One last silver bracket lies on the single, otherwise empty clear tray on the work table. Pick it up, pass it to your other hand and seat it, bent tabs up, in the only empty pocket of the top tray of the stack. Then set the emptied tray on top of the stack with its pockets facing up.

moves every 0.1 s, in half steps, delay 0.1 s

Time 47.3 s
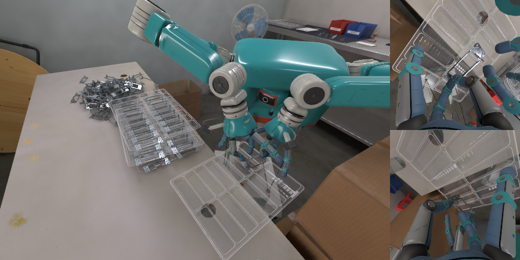C540 R538597337533591476570493571019t500484623i593500611m500516623r404500608e468526396 L554603344474596493417474451000t500503623i576500622m500494623r424500622e640546341

R511516499i503500497
R506510500500500500500i502500498
R503504500
hold
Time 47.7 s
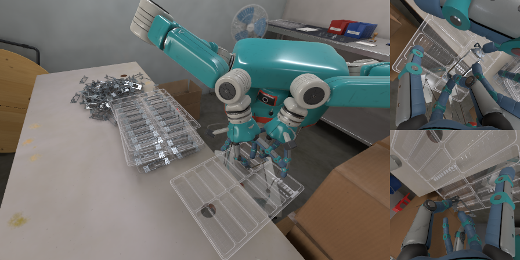C540 R540600337532592476570494571019t500484623i592500612m500516623r404500608e471526393 L554603344474596493417474451000t500503623i576500622m500494623r424500622e640546341

Ri504500496
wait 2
Rt500505500m500494500
hold
Rt500505500
Rt500505500m500494499
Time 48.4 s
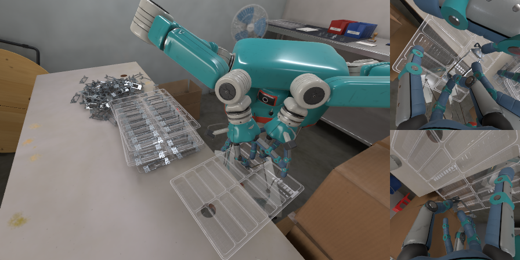C540 R540600336532592476570494571013t500487623i592500612m500513624r404500608e471526392 L554603344474596493417474451000t500503623i576500622m500494623r424500622e640546341

Rt500505500m500494499
Rt500505500m500494500
Rt500505500m500495500
Rt500505500m500500499
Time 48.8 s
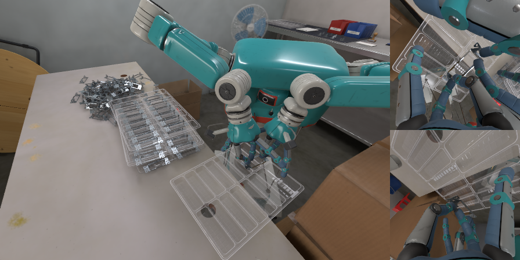C540 R540600336532592476570494571002t500492623i592500612m500508624r404500608e471526392 L554603344474596493417474451000t500503623i576500622m500494623r424500622e640546341

Rt500503498i504500497m500494496r501500501
Rt500506495i501500499m500487492r504500503
Rt500509493i498500502m500481488r505500504
Rt500508494i494500504m500483489r505500504
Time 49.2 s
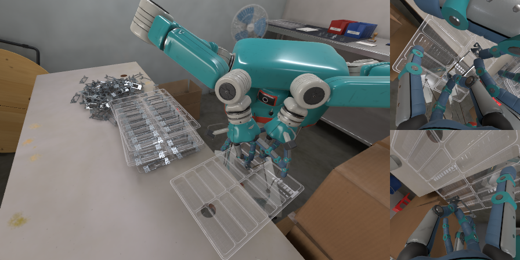C540 R540600336532592476570494571000t500496622i594500611m500507623r405500609e471526392 L554603344474596493417474451000t500503623i576500622m500494623r424500622e640546341

Rt500508495i495500504r505500504 L502498501
Ri495500504r505500504 Lt500494496m500508495
Ri494500504m500484490r506500504 Lt500499500m500501500
Rr506500504 Lt500501500m500498500
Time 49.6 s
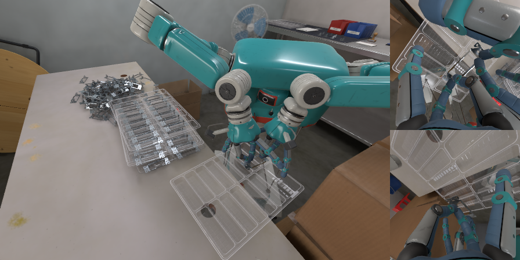C540 R540600336532592476570494571000t500496622i589500615m500506623r411500614e471526392 L554603344474596493417474451000t500504623i576500622m500494623r424500622e640546341

Ri497500502r506500504 Lt500503500m500497500
Ri496500502r506500503 Lt500503499m500496499
Ri496500502r506500503 Lt500510499i506500497m500492500r494500497
Ri497500502r506500503 Li512500493m500494500r488500493
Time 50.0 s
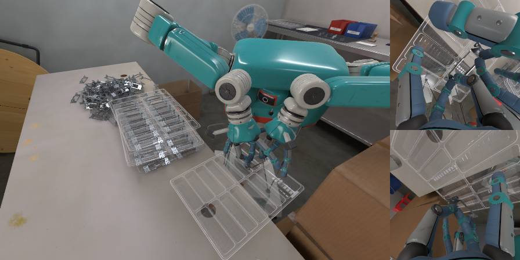C540 R540600336532592476570494571000t500496622i584500618m500506623r417500618e471526392 L554603344474596493417474451002t500507624i576500622m500491623r424500622e640546341

Ri497500502r505500502 Lt500507500i513500492r485500490
Li511500493r489500493
Ri499500500r503500501 Li510500493r491500493
Li508500494r494500496
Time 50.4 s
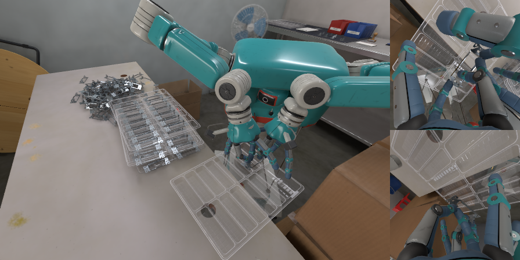C540 R540600336532592476570494571000t500496622i579500621m500506623r424500621e471526392 L554603344474596493417474451017t500515623i590500614m500485623r410500613e640546341

Lr495500496
Ri498500501
hold
hold
Ri506500497r493500497
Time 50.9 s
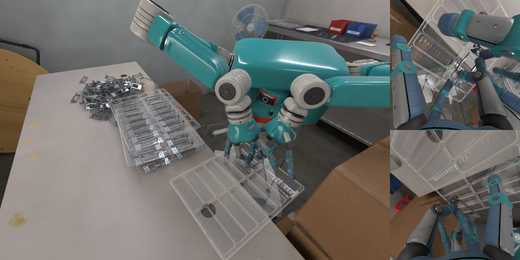C540 R540600336532592476570494571000t500496622i578500621m500506623r425500621e471526392 L554603344474596493417474451017t500516623i596500609m500485623r405500609e640546341

Ri507500496
Ri507500496r493500496
Ri505500497r493500496
Ri505500497r493500496
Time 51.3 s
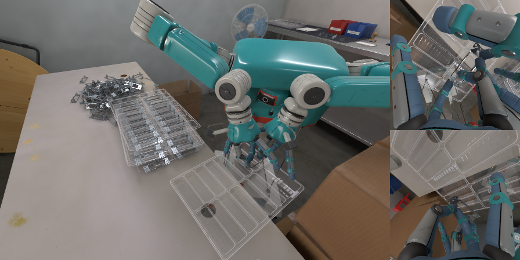C540 R540600336532592476570494571000t500496622i583500618m500506623r419500619e471526392 L554603344474596493417474451017t500516623i596500609m500485623r405500610e640546341

Ri504500497r493500496
Rr494500496
Ri502500498r494500495
hold
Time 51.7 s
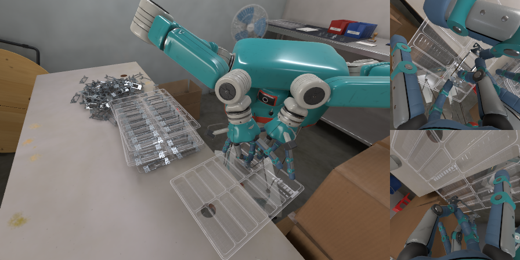C540 R540600336532592476570494571000t500496622i588500615m500506623r411500614e471526392 L554603344474596493417474451017t500516623i596500609m500485623r405500610e640546341

hold
L503492503
L506488505
L516478509
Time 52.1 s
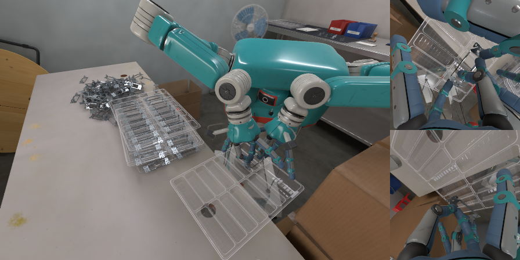C540 R540600336532592476570494571000t500496622i589500614m500506623r407500611e471526392 L554603344474596493417474451017t500516623i596500609m500485623r405500610e640545341

L528466514
L544452523
L556442530
R497492503 L563430534
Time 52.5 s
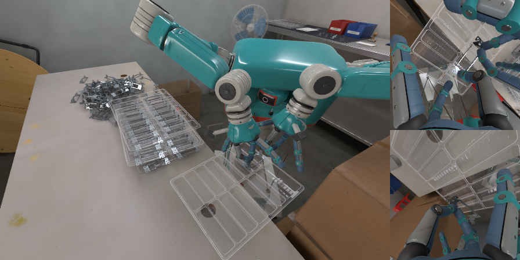C540 R540600336532592476570494571000t500496622i589500614m500506623r407500610e471526392 L560596347474596493417474451017t500516623i596500609m500485623r405500610e646541341

R492488503 L569422534
R478478504 L569416531
R465468506502500501500 L565414526
R449464516504502501500 L554422521
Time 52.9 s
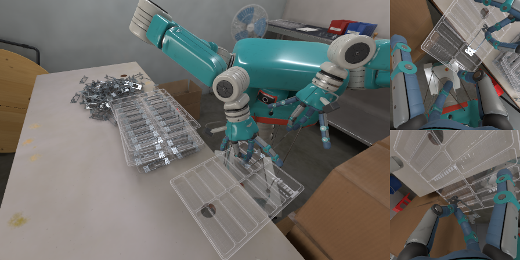C540 R538598337532592476570494571000t500496622i589500614m500506623r407500610e469526395 L575580354474596493417474450017t500516623i596500609m500485623r405500610e660532344

R438466528507502501500 L545434516
R426476544511504502500 L530454511e528478517
R420484555517506505500 L517472507
R415490561519508506500 L507488504
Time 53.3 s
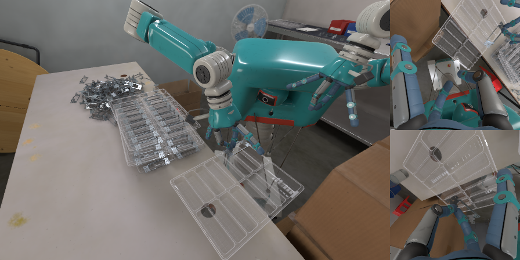C540 R524592343530593481571491569000t500496622i589500614m500506623r407500610e461528406 L584567357474596493417474451017t500516623i596500609m500485623r405500610e669526348

R413494565519508506500
R412496567520506504500
R412496567520506504500
R418498563519506506500
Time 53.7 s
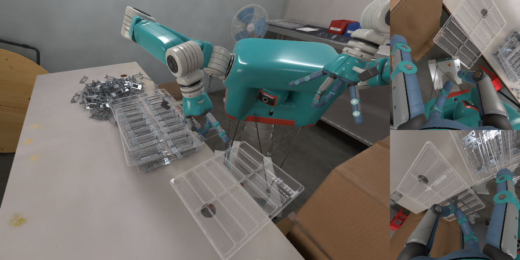C540 R506591357526596493575484564000t500496622i589500614m500506623r407500610e453534421 L585566357474596493417474451017t500516623i596500609m500485623r405500610e670526349

R426502560517506505500
R440510553513506503500
R453518547509504502500
R470522537 L500496503
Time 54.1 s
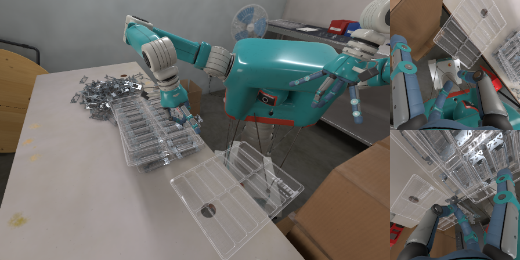C540 R489592370524597503579479558000t500496622i589500614m500506623r407500610e449542434 L585566357474596493417474451017t500516623i596500609m500485623r405500610e670526349

R482522527502500501500
R490516518
R495508509
R498502506
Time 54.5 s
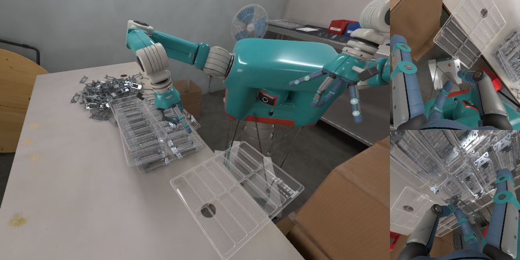C540 R485597376523597505579478557000t500496622i589500614m500506623r407500610e448545441 L585565357474596493417474450017t500516623i596500609m500485623r405500610e670526349

hold
hold
hold
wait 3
R501498498
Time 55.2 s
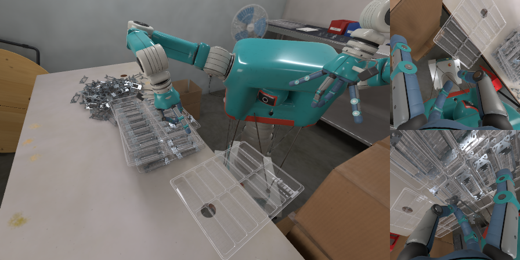C540 R484598376523597505579479557000t500496622i589500614m500506623r407500610e448546442 L585565357474596493417474451017t500516623i596500609m500485623r405500610e670526349

hold
R502498501
hold
hold
R499498502502500501500
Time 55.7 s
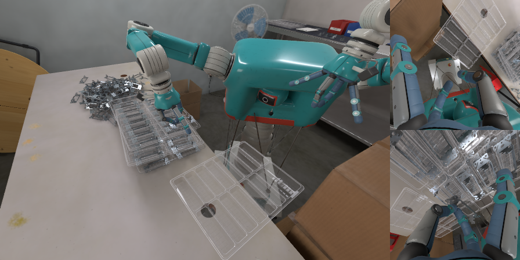C540 R484598376523597505579479557000t500496622i589500614m500506623r407500610e448546441 L585565357474596493417474451017t500516623i596500609m500485623r405500610e670526349

R500498500503500503500
R501500498506502505500
R501502498509504508500
R503506497512504511500
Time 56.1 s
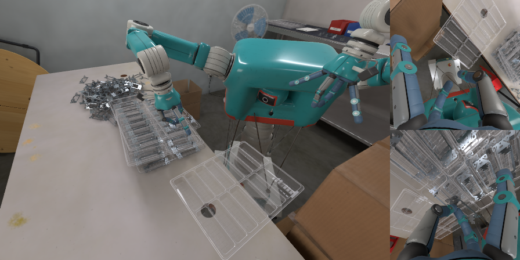C540 R484598376521598507580479556000t500496622i589500614m500506623r407500610e448545439 L585565357474596493417474451017t500516623i596500609m500485623r405500610e670526349

R503510497511504509500
R501516498508502507500
R500522500505500504500
R502524501503500503500
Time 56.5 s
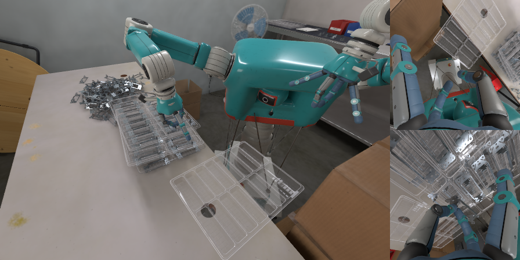C540 R485601375515598514583480552000t500496622i589500614m500506623r407500610e448543434 L585565357474596493417474450017t500516623i596500609m500485623r405500610e670526349

R502522501
R500518503
R499512502
R497508503
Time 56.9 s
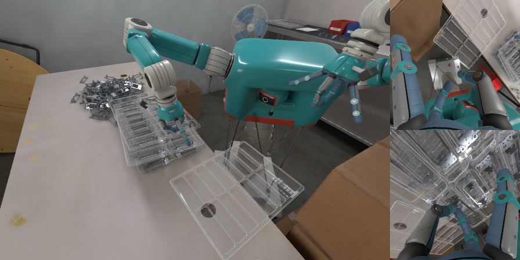C540 R485606376513598516583480552000t500496622i589500614m500506623r407500610e448543432 L585565357474596493417474451017t500516623i596500609m500485623r405500610e670526349

R499506504
R499502504
hold
R500500503
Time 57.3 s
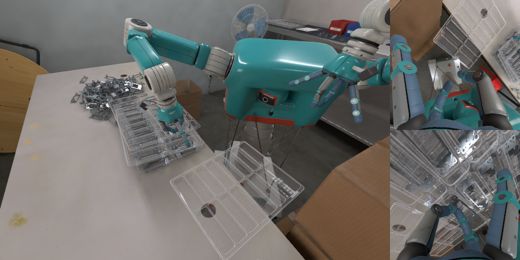C540 R484608376513598516583480552000t500496622i589500614m500506622r407500610e448543433 L585565357474596493417474451017t500516623i596500609m500485623r405500610e670526349

hold
hold
hold
R500502503
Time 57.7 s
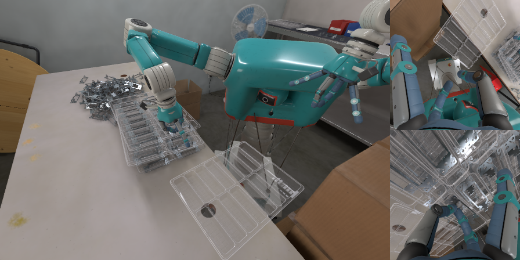C540 R484608376513598516583480552000t500496622i589500614m500506622r407500610e448543433 L585565357474596493417474450017t500516623i596500609m500485623r405500610e670526349

hold
R500504503
R500504503
hold
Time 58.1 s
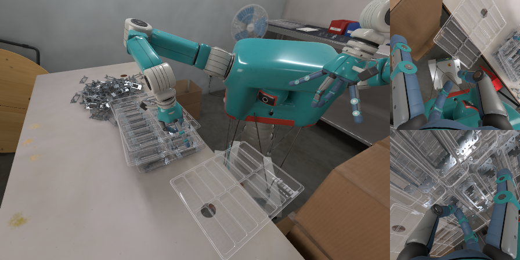C540 R484608376513598516583480552000t500496622i589500614m500506623r407500610e448543433 L585565357474596493417474451017t500516623i596500609m500485623r405500610e670526349

hold
hold
Rt500504498i503500498m500492496r498500498
Rt500499500i501500500m500499500r501500500
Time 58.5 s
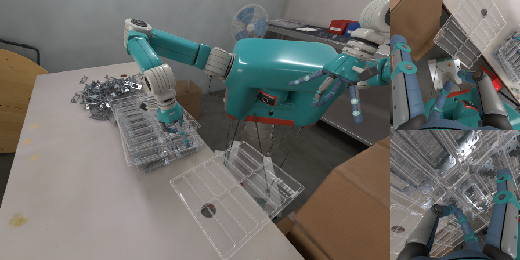C540 R484609377513598516583480552000t500496622i589500614m500506623r407500610e448543433 L585565357474596493417474450017t500516623i596500609m500485623r405500610e670526349

Rt500498500i499500500m500501500r500500501
Rt500497500i498500501m500503500r501500501
Rt500497499m500504499
Rt500495500i502500498m500506499r500500499
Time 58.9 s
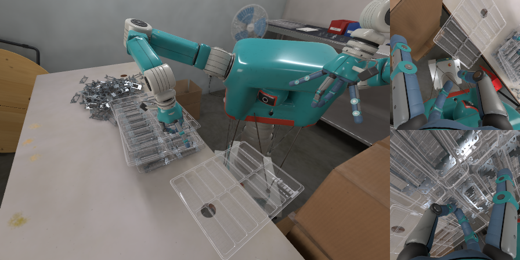C540 R484609377513598516583480552001t500494622i589500614m500508623r406500610e448543433 L585565357474596493417474451017t500516623i596500609m500485623r405500610e670526349

Rt500495501i505500497m500505500r498500498
Rr498500499
Rt500497501i504500497r499500500
R502498501i502500498r499500500
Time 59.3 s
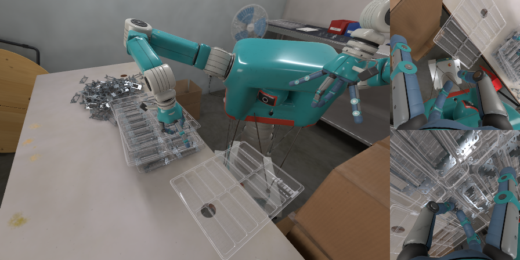C540 R484609377513598516583480552011t500489622i594500610m500513623r405500609e448543433 L585565357474596493417474451017t500516623i596500609m500485623r405500610e670526349

R503498503t500497501i502500498r499500499
Ri503500497
hold
hold
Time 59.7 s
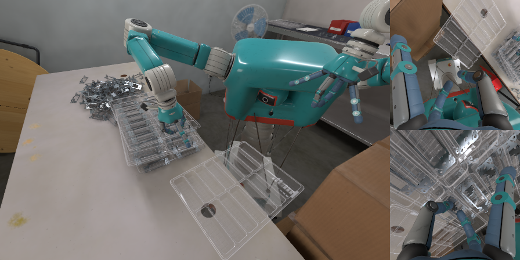C540 R484609377513598516583480552013t500486623i594500611m500513623r405500609e448543433 L585565357474596493417474451017t500516623i596500609m500485623r405500610e670526349

R499494502
R499490502
R502482501
R503472500t500501500
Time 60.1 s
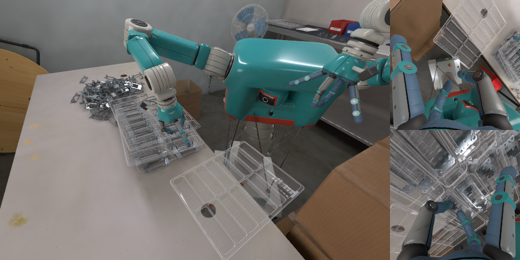C540 R484608377513598516583480552014t500486623i594500611m500513623r404500608e448543433 L585565357474596493417474450017t500516623i596500609m500485623r405500610e670526349

R505456494
R505446488
R508442485
R509446484
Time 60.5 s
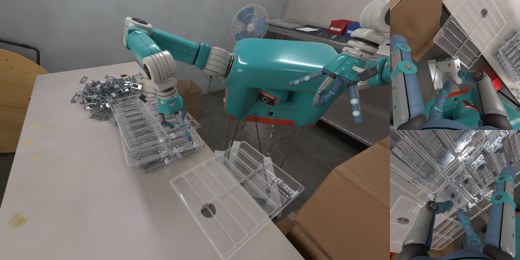C540 R485597374513598516583480552013t500487623i594500611m500513623r404500608e449541432 L585565357474596493417474450017t500516623i596500609m500485623r405500610e670526349

R508460488
R505476494
R501488498
hold
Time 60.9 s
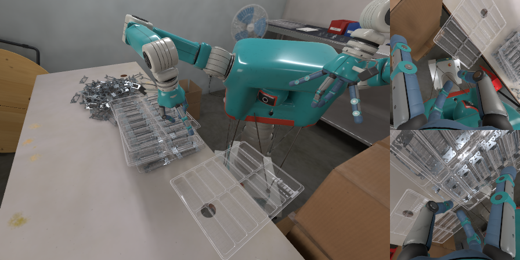C540 R486592372513598516583480552013t500487623i594500611m500513623r404500608e449540430 L585565357474596493417474451017t500516623i596500609m500485623r405500610e670526349

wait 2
Rt500497501i502500498m500504502r501500501
Rt500483505i497500502m500518505r506500505
Rt500463505i488500508m500539505r515500510
Rt500452501i482500510m500551500r520500513
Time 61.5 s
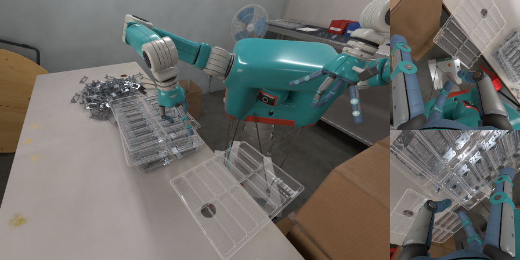C540 R486591372513598516583480552030t500478626i591500613m500522626r407500611e450540430 L585565357474596493417474450017t500516623i596500609m500485623r405500610e670526349

Rt500457496i484500508m500545496r518500511
Rt500473494i490500504
Rt500487496
Rm500505498
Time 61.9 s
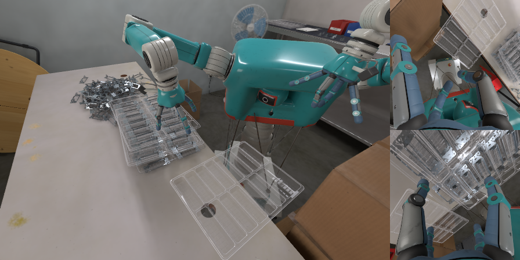C540 R486591372513598516583480552126t500429624i573500623m500571624r426500623e450540430 L585565357474596493417474450017t500516623i596500609m500485623r405500610e670526349

hold
R504498498499498502500t500511500i492500500m500492499r509500500
R511500494499494502500t500512500i488500500m500488500r513500500
R523502483496484502500t500511499i489500499
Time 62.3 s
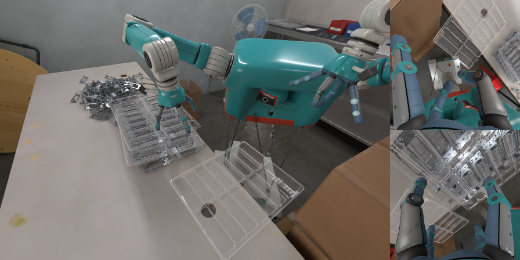C540 R487592372513598515583481553122t500433624i568500624m500568624r432500624e450540429 L585565357474596493417474451017t500516623i596500609m500485623r405500610e670526349

R539506468493474502500t500508499i489500499m500490499r510500499
R557512454490462505500t500506500i496500500m500497500r503500500e524470433
R570516442489454506500t500505500i495500500m500496500r504500500
R577516437488448505500t500498500i496500500m500498500
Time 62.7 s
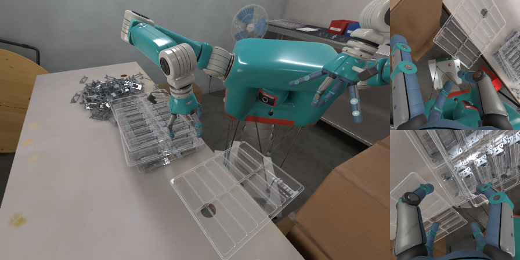C540 R496594364507599513569486571101t500443623i557500623m500558623r442500623e453536419 L585565357474596493417474451017t500516623i596500609m500485623r405500610e670526349

R578516436486446504500t500499501i489500501m500490501r510500501
R577518437486450501500t500501500i499500500m500497500r503500500
R577520437487454499500i496500500m500496500r504500500
R573530442489460501500t500509500i491500500m500491500r509500500e553500424
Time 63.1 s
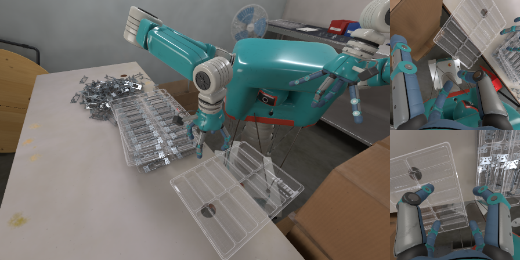C540 R513598349501600505537495593095t500444624i551500623m500552624r448500624e462532400 L585565357474596493417474450017t500516623i596500609m500485623r405500610e670526349

R567542445492472501500t500501499i503500499m500502499r498500499
R559552451494484500500i505500500
R551560457
R539558468498498499500t500499500
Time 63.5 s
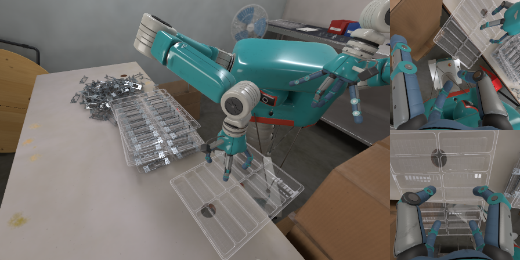C540 R527609337500600500518500598092t500446623i552500623m500552623r448500623e474534384 L585565357474596493417474451017t500516623i596500609m500485623r405500610e670526349

R527552478i501500500
R515536489
R507520495
R500508500
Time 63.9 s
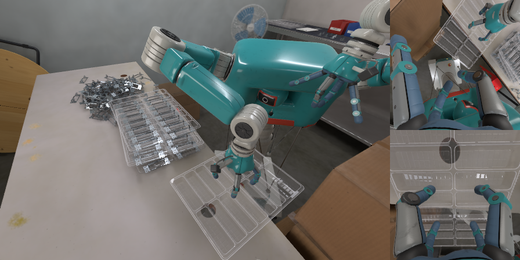C540 R532619332500600500518500598094t500446623i554500623m500554623r446500623e480540376 L585565357474596493417474450017t500516623i596500609m500485623r405500610e670526349

hold
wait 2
R502500501
R500506500
R500514500
